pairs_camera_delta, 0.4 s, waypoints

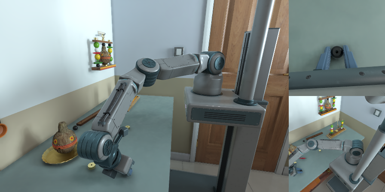R -70 270 551, 25 64 73, 90 13 -42, 27. Base. Camera 434, 1 -96 -28

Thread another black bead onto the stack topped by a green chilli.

position x=-3 y=-77 z=+33 rotation rx=-0.1 ry=-0.2 rz=+0.0 grip=-9 | base forward=+0 left=+0 turn_left=+0.0
